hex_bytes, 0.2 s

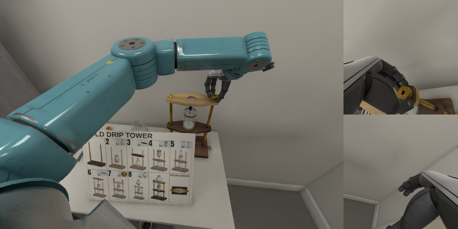R 706 257 107, 0 100 0, 55 0 84, 86, tips 15 -4 124, 24 97 126, 6 97 125. L 165 313 455, 0 100 0, 43 0 -90, 25, tips 14 -25 125, 24 -65 126, 6 -65 126. Base. Head 33 42. Camera 653, 0 67 74, 100 0 0

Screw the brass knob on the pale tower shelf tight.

8008008008008008001A38008008008008008008008008007FB7F87F780780ED0DEA88077797E67F68137F78007FE7FA800800800800800
